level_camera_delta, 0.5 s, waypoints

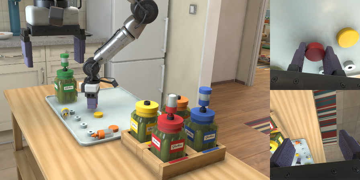R -162 140 607, 0 100 0, -87 0 -49, 94. L -171 490 1242, 0 100 0, -1 0 -100, 39. Base. Camera 1330, 1 32 95, 100 -4 0

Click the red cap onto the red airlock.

R500500500 L595397365499500492463 B500500500
